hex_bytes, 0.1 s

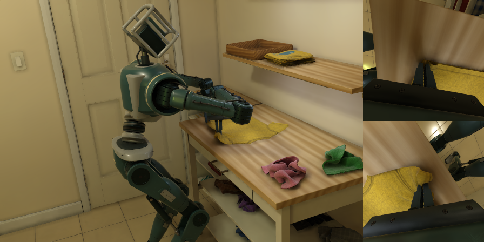R 121 698 1747, -2 100 -2, -100 -2 10, 4. L 78 722 2010, -3 100 -1, 94 3 34, 4. Base. Camera 1524, -3 33 94, 100 9 0

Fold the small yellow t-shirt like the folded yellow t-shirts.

7F17D97B47F98047C2F898018077E481A800800F7C800800800
